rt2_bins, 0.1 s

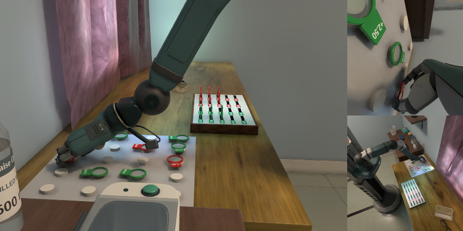R 657 419 21, 75 -10 -66, 14 99 0, 26, tips 15 18 124, 15 75 125, 7 43 74. Base. Camera 85 833 354, 54 -77 -33, -82 -58 0

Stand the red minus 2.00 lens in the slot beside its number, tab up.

0 124 125 127 128 128 128 185 128 128 128 128 128 128 128 128 128 128 128 128
